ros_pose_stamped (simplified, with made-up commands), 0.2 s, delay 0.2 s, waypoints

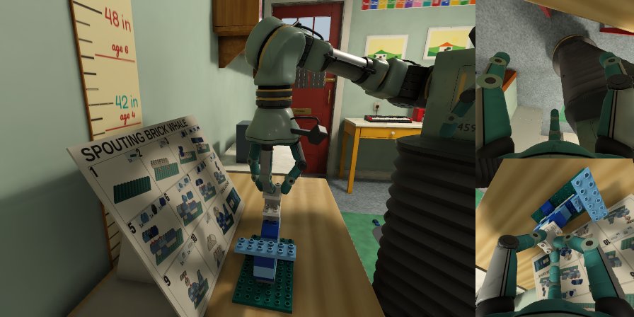R 556 -132 157, -4 -2 -100, 95 -31 -3, 20, tips 0 -23 146, 5 3 139, -21 13 146. L 345 114 276, 0 0 -100, 10 -100 0, 142, tips 0 82 147, 71 -41 147, -71 -41 147. Base. Camera 806 230 334, -43 -86 -27, -90 44 0
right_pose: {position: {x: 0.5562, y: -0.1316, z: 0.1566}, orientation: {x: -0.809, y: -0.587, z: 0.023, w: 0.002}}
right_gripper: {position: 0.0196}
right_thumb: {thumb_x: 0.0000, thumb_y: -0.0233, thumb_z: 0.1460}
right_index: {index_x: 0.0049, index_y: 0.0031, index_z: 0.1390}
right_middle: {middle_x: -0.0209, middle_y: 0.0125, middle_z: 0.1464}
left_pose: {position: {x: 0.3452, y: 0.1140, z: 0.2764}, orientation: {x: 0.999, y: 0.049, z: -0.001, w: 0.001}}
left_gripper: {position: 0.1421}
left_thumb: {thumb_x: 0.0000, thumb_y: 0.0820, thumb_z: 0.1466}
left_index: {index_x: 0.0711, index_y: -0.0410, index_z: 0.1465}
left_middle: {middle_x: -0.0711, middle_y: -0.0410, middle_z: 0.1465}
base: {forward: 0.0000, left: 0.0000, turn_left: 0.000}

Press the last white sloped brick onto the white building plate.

right_pose: {position: {x: 0.5569, y: -0.1302, z: 0.1547}, orientation: {x: -0.766, y: -0.642, z: 0.009, w: -0.012}}
right_gripper: {position: 0.0039}
right_thumb: {thumb_x: 0.0010, thumb_y: -0.0091, thumb_z: 0.1399}
right_index: {index_x: 0.0052, index_y: 0.0030, index_z: 0.1387}
right_middle: {middle_x: -0.0080, middle_y: -0.0061, middle_z: 0.1369}
left_pose: {position: {x: 0.3453, y: 0.1134, z: 0.2763}, orientation: {x: 0.999, y: 0.043, z: -0.002, w: 0.001}}
base: {forward: 0.0000, left: 0.0001, turn_left: 0.000}
